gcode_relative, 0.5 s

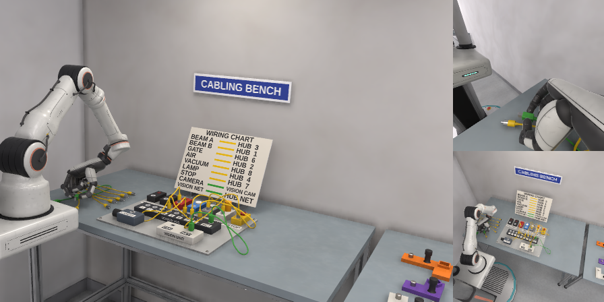R 418 169 34, -45 -24 -86, -47 88 1, 2, tips 24 48 155, 26 82 157, 9 63 92, -14 60 82, -31 59 75. Base. Camera -794 -1199 671, 85 47 -22, 50 -87 6

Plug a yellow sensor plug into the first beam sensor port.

G91 G1 X29.1 Y-40.9 Z-1.1 A0.2 B-0.2 C29.2 S0.0
M100 (thumb) 0.7 3.1 -1.3
M100 (index) 0.0 -1.0 -0.8
M100 (middle) 0.0 1.0 -3.1
M100 (ring) -0.7 1.1 -2.4
M100 (little) -1.0 0.2 -2.7
